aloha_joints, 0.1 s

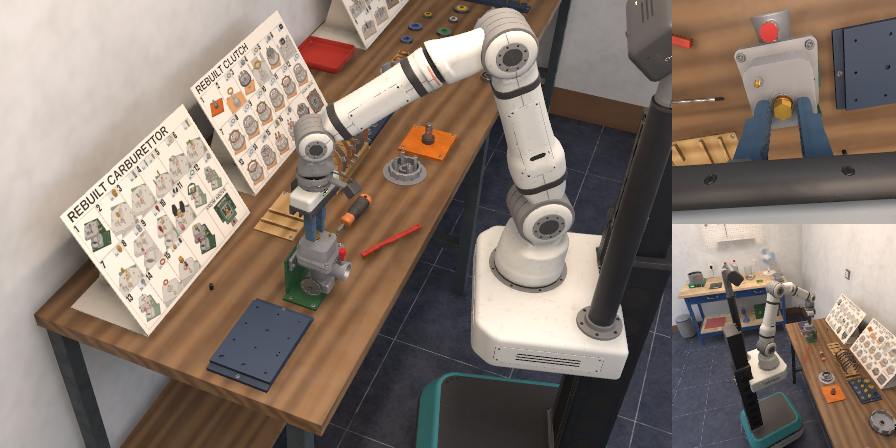R joints -15 13 110 0 57 -143, 503 120 1022, 0 0 -100, 37 93 0, 22. Torso joints 464. Base. Camera 287 1340 2119, 11 -75 -66, -99 -14 0
[-0.265, 0.227, 1.920, -0.001, 0.990, -2.496, 0.20, 0.464, 0.000, 0.000, 0.000]

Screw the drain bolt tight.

[-0.266, 0.227, 1.919, -0.002, 0.990, -2.493, 0.00, 0.464, 0.000, 0.000, 0.000]
